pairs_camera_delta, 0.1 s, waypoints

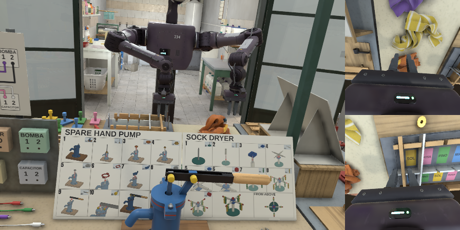R -57 -1 1569, -8 94 34, -99 -5 -11, 27. L 315 -11 1497, -9 94 34, -99 -5 -11, 21. Base. Camera 664, 8 -94 -34

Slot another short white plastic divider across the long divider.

R: position x=+1 y=-14 z=-5 rotation rx=+0.2 ry=-0.1 rz=+0.0 | L: position x=-1 y=+1 z=+1 rotation rx=-0.1 ry=-0.7 rz=-0.2 | base forward=+0 left=+0 turn_left=+0.1
